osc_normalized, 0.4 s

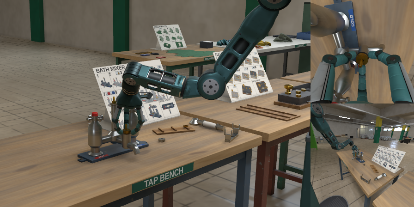R 572 42 966, 11 -4 -99, -55 83 -9, 34, tips 0 -25 153, 22 13 152, -22 13 153. Base. Camera -230 1485 1465, 42 -88 -24, -90 -43 1

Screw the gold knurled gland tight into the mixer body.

[-0.002, -0.001, -0.002, 0.000, 0.000, 0.000, 0.84, 0.000, 0.019, -0.009, -0.031, -0.021, -0.008, 0.023, -0.009, -0.009, 0.000, 0.000, 0.000]
